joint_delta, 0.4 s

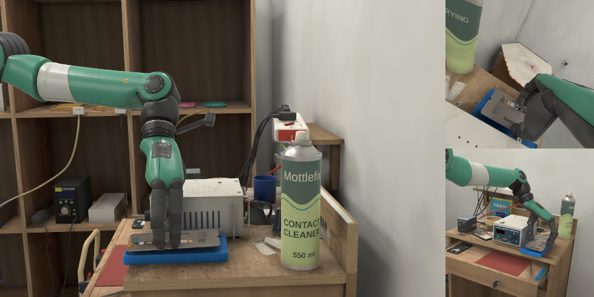R joints -28 41 43 -36 -75 80, 764 243 48, -1 1 -100, 71 -71 -1, 54, tips 20 22 153, 30 94 154, 6 98 155. Camera 1382 -284 340, -67 72 -18, 74 68 -2

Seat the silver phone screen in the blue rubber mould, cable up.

R495517452491514532485t502508499i500493499m500493499
